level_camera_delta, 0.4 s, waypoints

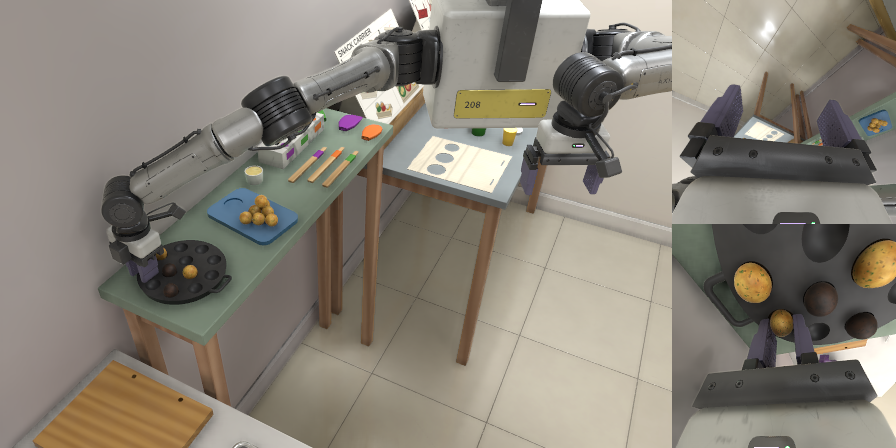R -392 831 871, 0 100 0, 83 0 -56, 24. L 363 563 794, 0 100 0, -100 0 -2, 94. Base. Camera 1793, 0 63 77, 100 0 0

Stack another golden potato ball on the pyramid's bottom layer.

R501474501500500500499 B500500500
